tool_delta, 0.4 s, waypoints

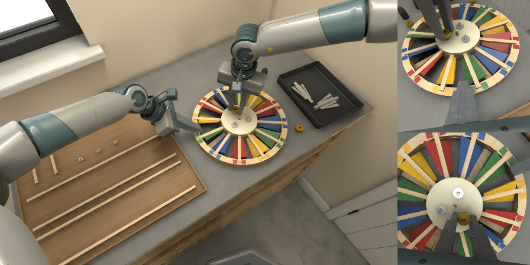R 106 627 463, 0 100 0, -89 0 45, 25. L -29 646 399, 60 79 15, 24 0 -97, 0. Base. Camera 1549, -3 86 51, 100 3 0

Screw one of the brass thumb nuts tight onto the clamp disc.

R500500500500500500515 L498500503500499500500 B500500500
